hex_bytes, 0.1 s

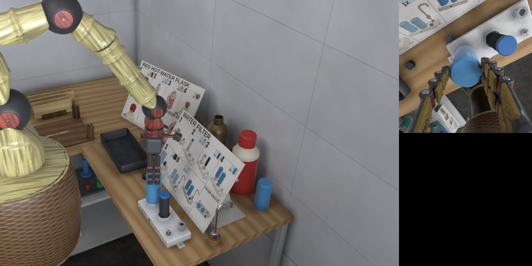R -111 986 1227, -1 100 0, 8 0 -100, 56. Camera 1156, 3 55 84, 100 -5 0

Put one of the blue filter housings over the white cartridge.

8057F682E800800800AB5
